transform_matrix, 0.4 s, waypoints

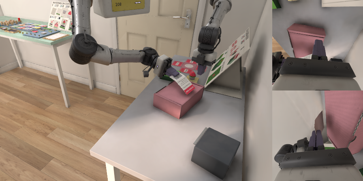R 510 4 943, 93 26 -26, -25 -7 -97, 0. L 553 131 945, 0 0 -100, 96 28 0, 0. Base. Camera 1073 -552 1352, -72 44 -54, 52 85 0
right matrix: 0.274 -0.247 0.930 0.510 -0.962 -0.075 0.263 0.004 0.004 -0.966 -0.258 0.943; gripper: 0.000
left matrix: -0.279 0.960 -0.003 0.553 0.960 0.279 0.001 0.131 0.002 -0.002 -1.000 0.945; gripper: 0.000
base: 0.000 0.000 0.000

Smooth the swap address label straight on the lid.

right matrix: 0.275 -0.247 0.929 0.508 -0.962 -0.074 0.265 0.004 0.003 -0.966 -0.258 0.915
left matrix: -0.279 0.960 -0.003 0.571 0.960 0.279 0.002 0.070 0.003 -0.002 -1.000 0.931
